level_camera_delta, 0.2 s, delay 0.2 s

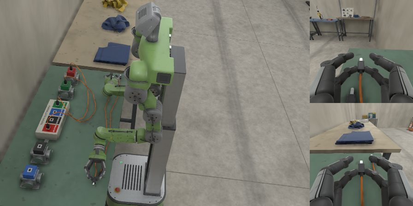R -145 1431 1784, 2 32 95, 100 0 -2, 36, tips 18 -26 147, 18 26 147, -18 14 145, -18 -14 145. L -154 1431 911, -3 31 -95, -100 0 3, 36, tips 18 26 147, 18 -26 147, -18 -15 144, -18 14 144. Base. Camera 1502, 8 68 73, 99 -12 0

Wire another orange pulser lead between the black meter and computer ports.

R500483495500500500499t500500500i500500500m500480491r500520491 L500483505500500500501t500500500i500500500m500519491r500481491 B500500500
